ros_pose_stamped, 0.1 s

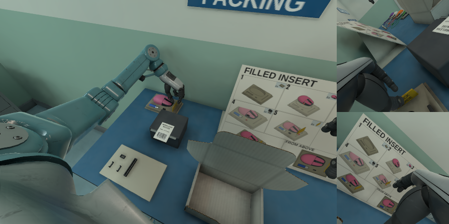R 469 -133 242, 0 0 -100, 100 0 0, 96, tips 15 -12 123, 21 106 124, 4 106 125. L 570 311 61, 1 -11 -99, -23 97 -11, 5, tips 15 -32 124, 15 -61 125, 6 -43 74. Base. Head 36 47. Camera 157 47 503, 55 41 -73, 59 -81 0
right_pose: {position: {x: 0.4691, y: -0.1329, z: 0.2423}, orientation: {x: -0.707, y: -0.707, z: 0.000, w: 0.000}}
right_gripper: {position: 0.0960}
right_thumb: {thumb_x: 0.0150, thumb_y: -0.0120, thumb_z: 0.1231}
right_index: {index_x: 0.0212, index_y: 0.1057, index_z: 0.1242}
right_middle: {middle_x: 0.0040, middle_y: 0.1063, middle_z: 0.1253}
left_pose: {position: {x: 0.5703, y: 0.3105, z: 0.0614}, orientation: {x: -0.116, y: 0.992, z: -0.056, w: 0.000}}
left_gripper: {position: 0.0050}
left_thumb: {thumb_x: 0.0152, thumb_y: -0.0322, thumb_z: 0.1242}
left_index: {index_x: 0.0154, index_y: -0.0612, index_z: 0.1255}
left_middle: {middle_x: 0.0062, middle_y: -0.0433, middle_z: 0.0742}
base: {forward: 0.0000, left: 0.0000, turn_left: 0.000}
head: {pan: 0.633, tilt: 0.814}

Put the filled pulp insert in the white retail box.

right_pose: {position: {x: 0.4692, y: -0.1329, z: 0.2423}, orientation: {x: -0.707, y: -0.707, z: 0.000, w: 0.000}}
right_index: {index_x: 0.0212, index_y: 0.1056, index_z: 0.1243}
left_pose: {position: {x: 0.5704, y: 0.3105, z: 0.0647}, orientation: {x: -0.116, y: 0.992, z: -0.057, w: 0.000}}
left_gripper: {position: 0.0053}
left_thumb: {thumb_x: 0.0152, thumb_y: -0.0324, thumb_z: 0.1242}
left_index: {index_x: 0.0151, index_y: -0.0619, index_z: 0.1250}
left_middle: {middle_x: 0.0065, middle_y: -0.0435, middle_z: 0.0739}
